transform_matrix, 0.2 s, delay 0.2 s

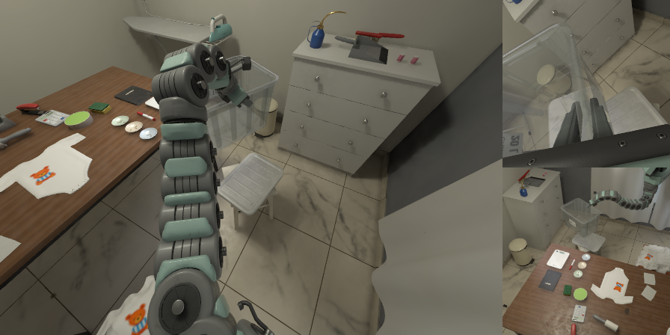R 729 -405 1023, 19 -64 -74, -95 6 -30, 16. Base. Head -40 54. Camera 275 -46 1395, 45 -37 -81, -64 -77 0
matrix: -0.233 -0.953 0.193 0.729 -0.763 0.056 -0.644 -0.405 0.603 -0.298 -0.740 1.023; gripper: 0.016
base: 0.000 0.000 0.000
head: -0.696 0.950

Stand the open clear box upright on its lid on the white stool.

matrix: -0.281 -0.943 0.177 0.729 -0.756 0.104 -0.646 -0.378 0.591 -0.315 -0.742 0.942; gripper: 0.000
